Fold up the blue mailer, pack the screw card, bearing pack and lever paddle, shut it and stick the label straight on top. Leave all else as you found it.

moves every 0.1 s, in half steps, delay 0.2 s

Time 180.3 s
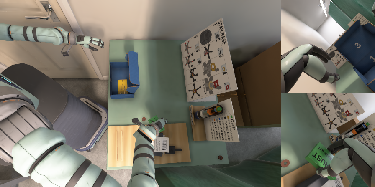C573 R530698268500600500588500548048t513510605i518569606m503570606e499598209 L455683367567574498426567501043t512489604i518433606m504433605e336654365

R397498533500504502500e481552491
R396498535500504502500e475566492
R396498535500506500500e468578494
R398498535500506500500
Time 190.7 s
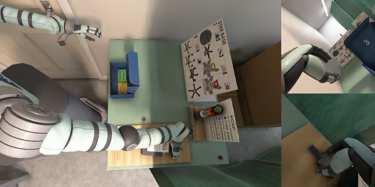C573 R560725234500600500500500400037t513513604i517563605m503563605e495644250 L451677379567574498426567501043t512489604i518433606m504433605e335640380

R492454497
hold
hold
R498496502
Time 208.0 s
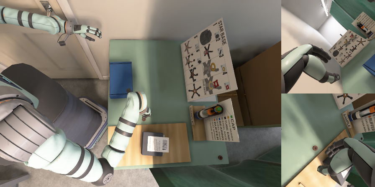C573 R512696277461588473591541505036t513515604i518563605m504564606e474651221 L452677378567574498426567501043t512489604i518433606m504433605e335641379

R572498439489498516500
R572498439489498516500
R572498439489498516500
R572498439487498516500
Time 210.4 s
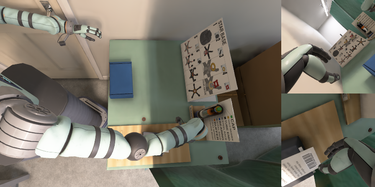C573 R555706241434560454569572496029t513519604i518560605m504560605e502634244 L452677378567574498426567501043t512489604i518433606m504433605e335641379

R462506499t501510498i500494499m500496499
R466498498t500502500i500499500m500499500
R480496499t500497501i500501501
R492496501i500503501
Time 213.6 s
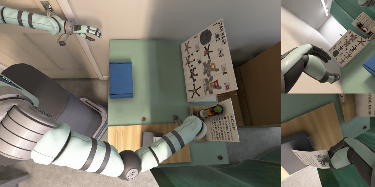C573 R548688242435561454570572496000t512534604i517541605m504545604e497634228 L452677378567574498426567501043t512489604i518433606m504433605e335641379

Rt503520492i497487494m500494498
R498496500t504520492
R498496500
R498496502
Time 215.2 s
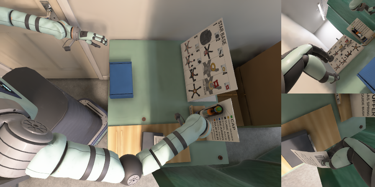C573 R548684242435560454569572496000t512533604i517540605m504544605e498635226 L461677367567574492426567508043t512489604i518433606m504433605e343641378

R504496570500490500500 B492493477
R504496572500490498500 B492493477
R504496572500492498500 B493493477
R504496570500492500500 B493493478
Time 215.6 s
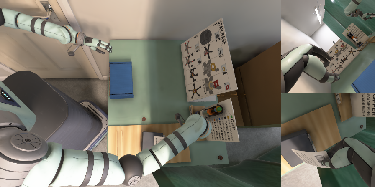C573 R548684242435560453569572496000t512533604i517540605m503544605e498635226 L467677357566574488427567513043t512489604i518433606m504433605e350641376

R504496570502490500500 B493493479
R503496565502492498500 B493494479
R504496560500492498500 B493494480
R502496557500492500500 B494495482
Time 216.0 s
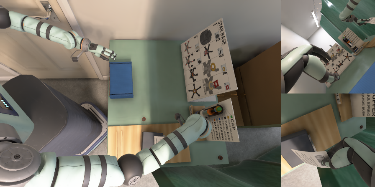C573 R548684242435560454569572496000t512533604i517540605m503544605e498634226 L472677347565574483428567518043t512489604i518433606m504433605e358641374

R501494551500494500500 B495495484
R500494547500494498500 B495495485
R501496539500494498500 B496496487
R501498531 B497497490
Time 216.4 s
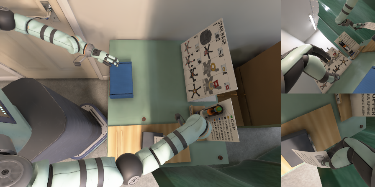C573 R548683242435560454569572496000t512533604i517540605m503544605e497631227 L476677339564574480429567522043t512489604i518433606m504433605e363641372

R500496524500498500500 B497498493
R499496516500498500500 B498499495
R497494508
hold
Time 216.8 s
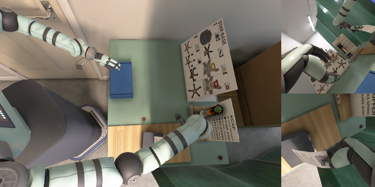C573 R548684242435560454569572495000t512533604i517540605m503544605e496628228 L478677334563574478430567524043t512489604i518433606m504433605e367641370

hold
hold
L498496498502500500500
hold
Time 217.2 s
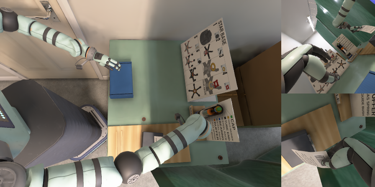C573 R548684242435560454569572495000t512533604i517540605m503544605e497628229 L478677334563574478430567524043t512489604i518433606m504433605e367641370

L496496497500500500500
hold
hold
R464492506500504500500 L500508512505502509500t500501500i500498500m500499500
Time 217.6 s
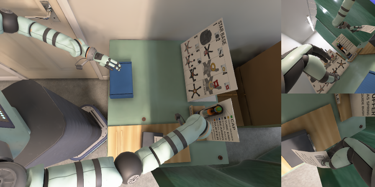C573 R548684242435560454569572496000t512533604i517540605m503544605e496628228 L478677334563574478430567524043t512489604i518433606m504433605e367642369

R434488515500508500500 L504520525509504518500
R432492531500518500500e473542481 L505522529508504522500i500499500
R436496550500530500500e493512493 L503524531508504522500e556418538
R440498563500534502500t507521491m500496498e508488491 L505524531508504522500e575394536
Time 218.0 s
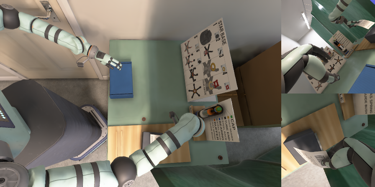C573 R539683245433561457570571493000t512533604i517540605m503544605e493635224 L479681337556580480425559528044t512489604i518432606m504432605e369639372

R444498565500536502500e518474491 L506524534510504522500
R444498563500538502500e520468491 L504524535510504524500
R443498561502538502500e521468496 L503524531510504524500
R441498559502538502500e514476500 L503524531510504522500
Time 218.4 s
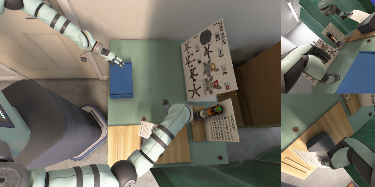C573 R525683261424561478565571473000t512533604i517540605m503544605e494633221 L480688346539591485416542535045t512489604i518432606m504432605e388614378

R441498561502538500500 L501526531510504522500
R442498563502538500500 L501524531510504524500
R440498565500538502500 L503526531510504524500
R442500563500536502500 L505526531510504522500e554498447
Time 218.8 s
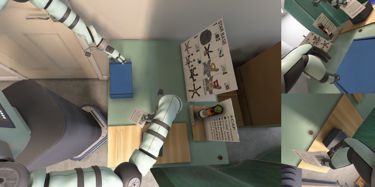C573 R514683273421561497556571458000t512533604i517540605m503544605e496630221 L481694353525596490412527539045t512489604i518432606m504432605e400604373

R445500561502536500500 L505526531510504522500e539514450
R444500563502536500500 L503526529510504522500e533530453
R448502564500536500500 L502524525511502520500e521540463
R454504565500536500500 L499512516506500513500e505530481
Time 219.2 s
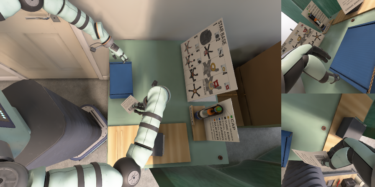C573 R502684288423560520542572445000t512533604i517540605m503544605e495631224 L482700360508600496411509544045t512489604i518432606m504432605e412603362

R458506568500536500500
R464508569500534500500e481520539
R468508567502534500500e489506539 L496498499
R468510567502534500500e515466539
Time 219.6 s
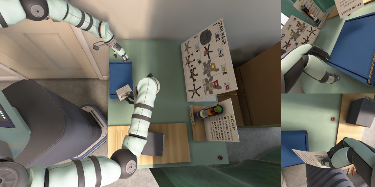C573 R493686304431560539525572435000t512533604i517540605m503544605e493634230 L482703363500600500411500545045t512489604i518432606m504432605e415608357

R468510567500534500500e532430546
R470512566500534500500e530416558
R475510561500532498500e519416566
R488504534500522498500e507448542
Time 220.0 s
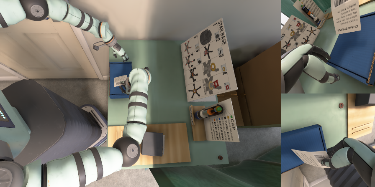C573 R485690322445560558505572431000t512533604i517540605m503544605e496623244 L482703363500600500411500545045t512489604i518432606m504432605e415608358

hold
hold
hold
R500496498
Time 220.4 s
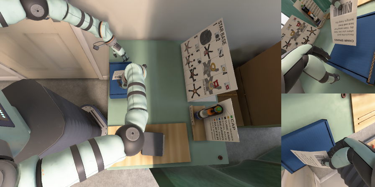C573 R484691327451560563499572430000t512533604i517540605m503544605e497616248 L482703363500600500411500545045t512489604i518432606m504432605e415608357

hold
L494496501
hold
hold
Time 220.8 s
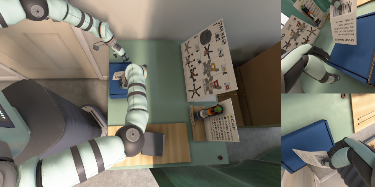C573 R484690327451560563499572430000t512533604i517540605m503544605e497616249 L482703363500600500411500545045t512489604i518432606m504432605e414608358

hold
R498508514501502508500
R499520528500504514500 L499496496
R497524528498502514500
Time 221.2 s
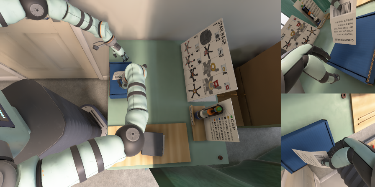C573 R484691327450560563498572430000t512533604i517540605m503544605e497616249 L482703363500600500411500545045t512489604i518432606m504432605e414607358

R497526518498502510500
R498526502
R498528487m501497499 L497498493
R500532480 L496504475e498506500
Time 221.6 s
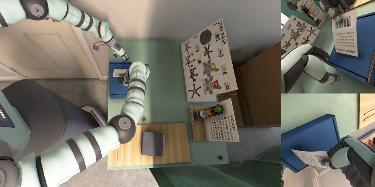C573 R484697333446555563490570430000t512533604i517540605m503544605e491623257 L482703363500600500411500545045t512489604i518432606m504432605e415607358

R500534476 L498512455e496508499
R500534480 L500514451e499514496
R498530486m500495498 L500516455e501518492
R499516494 L497522469e498526489
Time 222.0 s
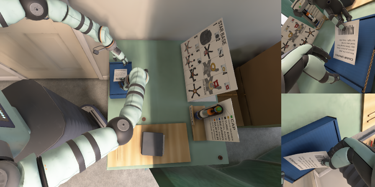C573 R484705329446555564490571430000t512534604i517540605m504544605e489627256 L482706357500600500411500545045t512489604i518432606m504432605e414608358

L497524485e496534487
L497524493e495538485
L498522498e495538483
Rt506518493i499489495m500497499 L496512499
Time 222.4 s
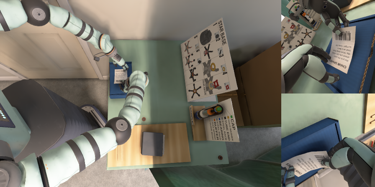C573 R485708328446555564490571430000t512533604i517540605m504544605e488630256 L482711351500600500411500545045t512489604i518432606m504432605e414613356

Rt506519492i499488494m500497498 L494508499502500500500
Rt506521491i499487494m500496498 Li500499500m499498501
hold
hold
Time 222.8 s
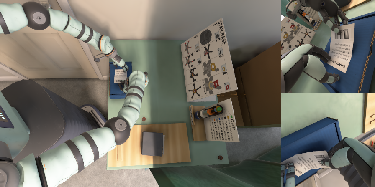C573 R484708327446555564490571430000t513533605i517540605m504544605e487629256 L483713351501600500411501545044t512489604i518432605m504433605e413617355

Rt503511496i500493497m500498499 Li500498500
Rt501500500i501500500m501500500 Lm499497501
Rt500499500i500501500m500501500
Rt500498500i499502500m500502500 Li500498501
Rt500498500i499503500m500502500 Lm499497502
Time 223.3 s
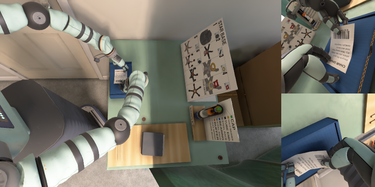C573 R484708327446556564490571430000t512532605i518541605m504545605e487629256 L483713351501600500411501545044t512489604i518432605m504433605e413617355

Rt500498500m500503500 Lm499496502
Rt501492500i500515501m500508500
Rt501490500i500519500m500511500
Rt500492500i501520499 Li500497500m500496501
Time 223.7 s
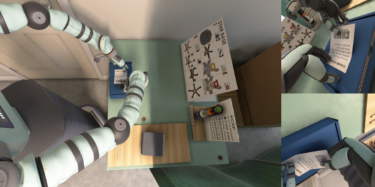C573 R484708328446556564490571430003t512530605i517543605m504548605e487629256 L483712351501600499411502545044t512489604i518432606m503433605e413617355

Ri501509500m499508500
Ri501500500
Ri500496501m499505500 Lm500495501
Rm499504499
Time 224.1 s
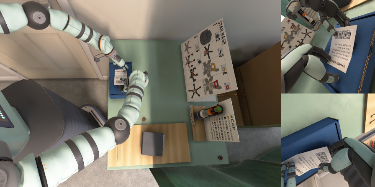C573 R484708328446555564490571430026t513521605i518562605m504557605e487629256 L483713351501600499411502545045t512489604i518432605m504432605e413617355

Ri500498500 Lm499495502
R499498492m500501500
R500496486m500498501 Li499498500
R500496480m500497501
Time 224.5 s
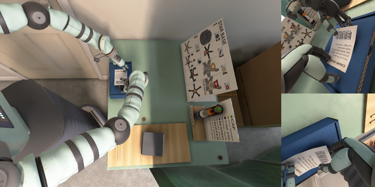C573 R484708327446556564490571430026t512521605i518558605m503561605e487629256 L482712351501600500411501545045t512489604i518431605m503432605e413617355

R500494478m500497500
R501490474502496500500
R497482469500490500500
R493478468500486502500 Lm500495502
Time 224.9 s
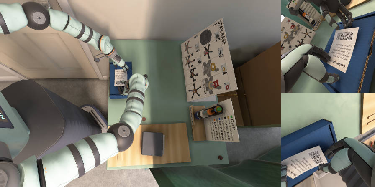C573 R484707323446555564490571430025t512521605i518558605m503558605e490629251 L483712351501600500411501545045t512489604i517431605m503432605e413617355

R493476468500484502500
R496480475500486500500
R498490487 Li500499500
Lm500495502
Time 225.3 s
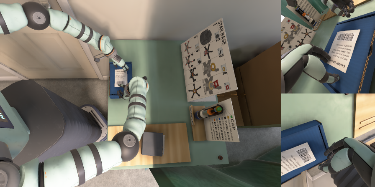C573 R483703316440555558497571430024t512521605i518558605m503558605e495626244 L483712351501600500411501545045t512489604i517431605m503432605e413617355

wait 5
R500498500 Li501500500m500494502
hold
hold
R493488484494490497500 L495484493
R487476469489478492500 L495466483501502504500
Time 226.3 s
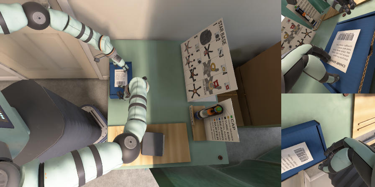C573 R483703315439555557499571430024t512521605i518558605m503558605e495625243 L483712351502600500411501545045t512489604i518431605m504432605e413617355

R484472463488474490500 L496470463500508502500i499500500m500501500
R480470462490474490500 L494486442500510500500m500504499
R478470462490472490500 L493500438500510500500m500505498
R478472464487472492500 L495510448500510500500
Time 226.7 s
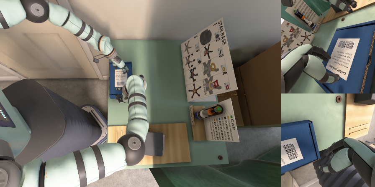C573 R481699308435563543514565426024t512521605i518558605m503558605e498621242 L482708346500600500412500548047t512489604i518431605m503428607e414610357

R480472466487474492500 L497522471
R482472466488474490500 L497526491
R482472466488474490500 L496516501
R481474468487474492500 L496502501m500499501
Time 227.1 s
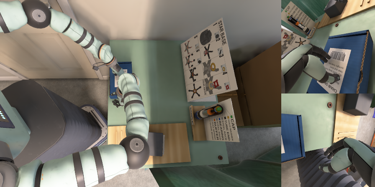C573 R476693299433571524534557425024t512521605i518558605m503558605e501614241 L482712336500600500415500553046t512489604i517431605m503432605e416612354

R487484481 L497484495
R495494495498496500500 L498466486i500501500
L501476472
L499502461
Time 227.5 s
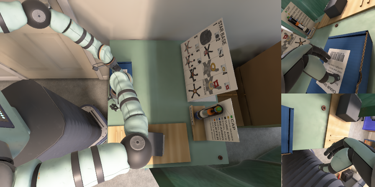C573 R474689293435575509547550427024t512521605i518558605m503558605e502608242 L482710336501600500415500553046t512490604i517431605m504431605e416613353

L497520471
L498524489
R498498500 L498514500
L496502501
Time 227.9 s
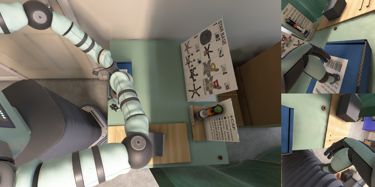C573 R474689293434575509547550428024t512521605i518558605m503558605e502608242 L482712330500600500415500553045t512490604i517432605m504431605e417612352

L496484501
L495462505
L488452520
L481452539
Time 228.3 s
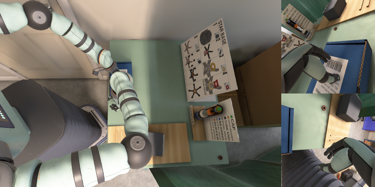C573 R474689293434575509547550428024t512521605i518558605m503558605e502608242 L482710330501600500415500553045t512490604i517432605m504431605e417612352

L475456552
L473460558
L473464560
L476468557
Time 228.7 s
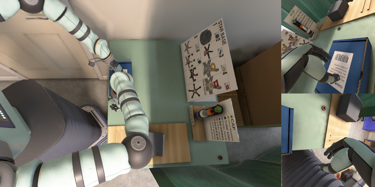C573 R474689293434575509547550428024t512521605i518558605m503558605e502608242 L479701339501600500415500552045t512490604i517432605m504431605e414602360

L484480534
hold
hold
hold
